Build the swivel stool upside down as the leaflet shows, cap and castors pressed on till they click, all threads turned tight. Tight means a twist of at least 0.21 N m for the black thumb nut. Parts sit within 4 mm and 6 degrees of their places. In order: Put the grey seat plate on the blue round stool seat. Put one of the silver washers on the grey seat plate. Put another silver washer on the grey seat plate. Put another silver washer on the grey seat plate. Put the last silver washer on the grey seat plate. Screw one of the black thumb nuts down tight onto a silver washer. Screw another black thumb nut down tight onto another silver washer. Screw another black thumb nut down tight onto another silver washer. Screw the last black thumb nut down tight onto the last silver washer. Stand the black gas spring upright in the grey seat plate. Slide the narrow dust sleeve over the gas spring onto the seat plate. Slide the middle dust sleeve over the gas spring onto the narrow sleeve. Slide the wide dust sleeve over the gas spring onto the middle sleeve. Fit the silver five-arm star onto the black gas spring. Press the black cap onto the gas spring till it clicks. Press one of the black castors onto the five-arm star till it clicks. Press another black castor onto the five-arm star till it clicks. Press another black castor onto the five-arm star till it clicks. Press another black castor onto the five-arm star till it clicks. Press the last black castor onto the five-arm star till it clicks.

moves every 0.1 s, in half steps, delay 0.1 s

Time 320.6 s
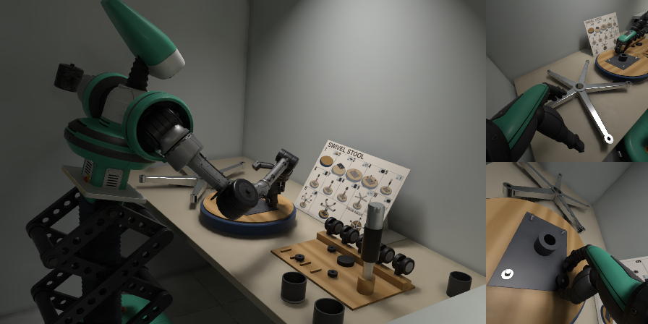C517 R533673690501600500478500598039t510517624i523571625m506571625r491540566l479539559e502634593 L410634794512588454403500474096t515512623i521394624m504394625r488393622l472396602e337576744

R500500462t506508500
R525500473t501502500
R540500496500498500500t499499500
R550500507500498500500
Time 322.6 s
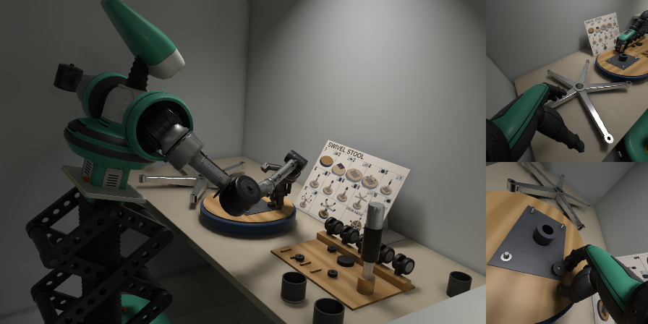C517 R539673688500600500474500597033t515523624i524572625m506570625r491540566l479539559e504632595 L410635794513588454403500474096t515512623i521394624m504394625r488393622l472396602e337576744

R464498504500498500500
R462500492
R463500488t506505500
R479500475t506508500
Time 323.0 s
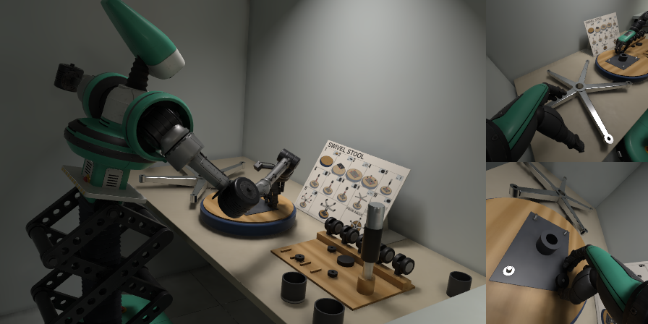C517 R533673690501600500473500596039t511517624i524571625m506571625r491540566l479539559e503633594 L410634794512588454403500474096t515512623i521394624m504394625r488393622l472396602e337576744

R502498464t504508500
R527500475500498500500t500502500
R540500498t499499500
R543500518m500496500
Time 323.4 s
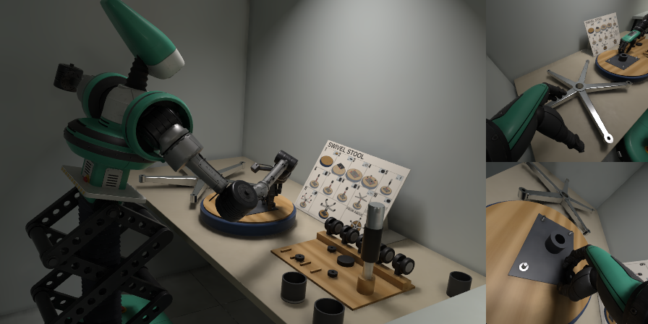C517 R532673685500600500472500596033t516525624i524571625m506574626r491540566l479539559e502634589 L409634794513588454403500474096t515512623i521394624m504394625r488393622l472396602e337576744

R539500524m500495499
R527500517m500498500
R508500508
Rm500501500
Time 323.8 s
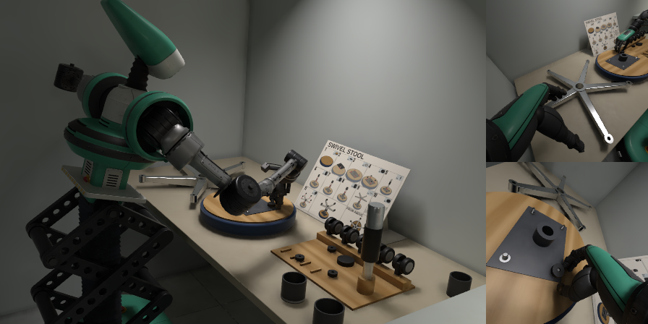C517 R540673689500600500472500596032t515523624i524571625m506570625r491540566l479539559e505632596 L410635795513588454403500474096t515512623i521394624m504394625r488393622l472396602e337576744

hold
hold
hold
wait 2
R488498509
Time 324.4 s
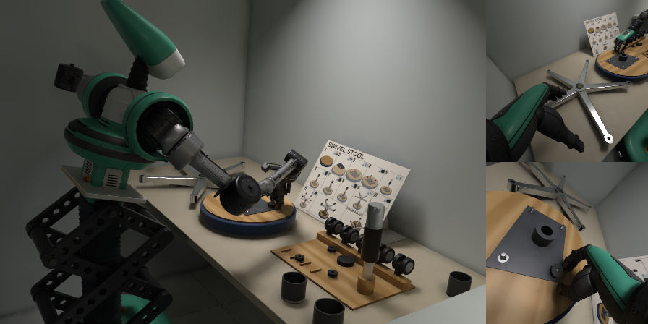C517 R540673689500600500472500596033t515523624i524571625m506571625r491540566l479539559e505632596 L410635794513588454403500474096t515512623i521394624m504394625r488393622l472396602e337576744

R477496517
R467496512
R466498498
R462500492
